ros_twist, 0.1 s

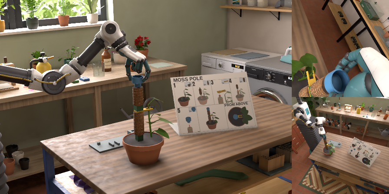R 569 -496 1227, 0 -1 -100, 55 -83 1, 42, tips 15 18 124, 24 74 125, 6 75 125, -10 41 57, -21 40 53. Base. Camera -529 -1811 1636, 63 73 -28, 75 -66 -2

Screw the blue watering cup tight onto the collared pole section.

twist: {linear: {x: 0.000, y: 0.000, z: 0.000}, angular: {x: 0.06, y: -0.02, z: -1.76}}
gripper: {position: 0.027}
thumb: {thumb_x: 0.000, thumb_y: 0.000, thumb_z: 0.000}
index: {index_x: 0.000, index_y: 0.000, index_z: 0.000}
middle: {middle_x: 0.000, middle_y: 0.000, middle_z: 0.000}
ring: {ring_x: 0.000, ring_y: 0.000, ring_z: 0.000}
little: {little_x: 0.000, little_y: 0.000, little_z: 0.000}
cmd_vel: {linear: {x: 0.000, y: 0.000}, angular: {z: 0.00}}
